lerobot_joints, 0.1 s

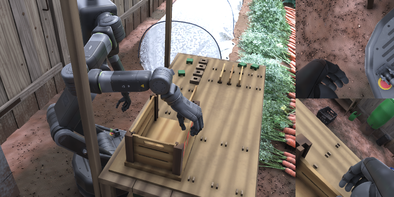R joints 105 135 -94 100 82 -62 -1, 123 -706 990, -2 2 -100, 82 -57 -2, 16, tips 15 32 124, 21 62 125, 4 62 125, -12 63 121, -28 64 109. L joints 23 20 -97 34 66 -25 28, 170 250 412, -65 5 -76, -76 8 65, 42, tips 15 -18 125, 21 -75 125, 4 -75 125, -12 -76 122, -27 -78 109. Torso joints 325. Base. Camera -329 -1367 1672, 33 75 -57, 91 -41 -1
{"right_j1.pos": 105.4, "right_j2.pos": 135.4, "right_j3.pos": -93.6, "right_j4.pos": 99.6, "right_j5.pos": 82.0, "right_j6.pos": -62.4, "right_j7.pos": -1.3, "right_grip.pos": 16, "right_thumb_x.pos": 15.5, "right_thumb_y.pos": 31.6, "right_thumb_z.pos": 124.2, "right_index_x.pos": 20.7, "right_index_y.pos": 62.2, "right_index_z.pos": 125.2, "right_middle_x.pos": 3.6, "right_middle_y.pos": 62.1, "right_middle_z.pos": 124.9, "right_ring_x.pos": -12.1, "right_ring_y.pos": 62.9, "right_ring_z.pos": 121.3, "right_little_x.pos": -27.8, "right_little_y.pos": 64.2, "right_little_z.pos": 108.8, "left_j1.pos": 22.5, "left_j2.pos": 19.8, "left_j3.pos": -97.2, "left_j4.pos": 33.7, "left_j5.pos": 65.8, "left_j6.pos": -24.6, "left_j7.pos": 28.4, "left_grip.pos": 43, "left_thumb_x.pos": 15.1, "left_thumb_y.pos": -18.3, "left_thumb_z.pos": 124.5, "left_index_x.pos": 21.0, "left_index_y.pos": -74.7, "left_index_z.pos": 125.2, "left_middle_x.pos": 4.1, "left_middle_y.pos": -75.3, "left_middle_z.pos": 125.3, "left_ring_x.pos": -12.4, "left_ring_y.pos": -75.9, "left_ring_z.pos": 121.7, "left_little_x.pos": -27.3, "left_little_y.pos": -77.7, "left_little_z.pos": 109.0, "t1.pos": 325.0, "forward.pos": 0.0, "left.pos": 0.0, "turn_left.pos": 0.0}

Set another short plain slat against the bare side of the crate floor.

{"right_j1.pos": 104.7, "right_j2.pos": 133.6, "right_j3.pos": -90.1, "right_j4.pos": 100.3, "right_j5.pos": 82.0, "right_j6.pos": -65.6, "right_j7.pos": 1.0, "right_grip.pos": 17, "right_thumb_x.pos": 15.5, "right_thumb_y.pos": 30.4, "right_thumb_z.pos": 124.2, "right_index_x.pos": 20.7, "right_index_y.pos": 62.2, "right_index_z.pos": 125.2, "right_middle_x.pos": 3.6, "right_middle_y.pos": 61.5, "right_middle_z.pos": 124.8, "right_ring_x.pos": -12.1, "right_ring_y.pos": 62.4, "right_ring_z.pos": 121.3, "right_little_x.pos": -27.8, "right_little_y.pos": 65.3, "right_little_z.pos": 108.8, "left_j1.pos": 22.7, "left_j2.pos": 20.1, "left_j3.pos": -97.4, "left_j4.pos": 34.4, "left_j5.pos": 65.2, "left_j6.pos": -24.7, "left_j7.pos": 29.2, "left_grip.pos": 43, "left_thumb_x.pos": 14.7, "left_thumb_y.pos": -18.3, "left_thumb_z.pos": 124.0, "left_index_x.pos": 20.9, "left_index_y.pos": -74.9, "left_index_z.pos": 125.2, "left_middle_x.pos": 4.1, "left_middle_y.pos": -75.2, "left_middle_z.pos": 125.4, "left_ring_x.pos": -12.4, "left_ring_y.pos": -75.7, "left_ring_z.pos": 121.7, "left_little_x.pos": -27.0, "left_little_y.pos": -77.3, "left_little_z.pos": 108.9, "t1.pos": 324.2, "forward.pos": -0.2, "left.pos": 0.0, "turn_left.pos": 0.0}
